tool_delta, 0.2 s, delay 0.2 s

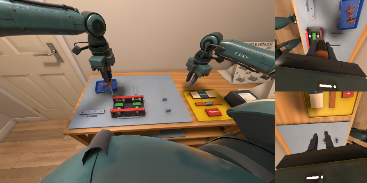R 297 341 397, 1 100 0, 23 -1 -97, 23. L -139 274 345, 0 100 -1, 16 1 99, 29. Base. Head -18 47. Camera 499, 0 73 68, 100 0 0

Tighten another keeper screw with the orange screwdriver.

R500500500 L500500502500499536471 B500500500 E501500
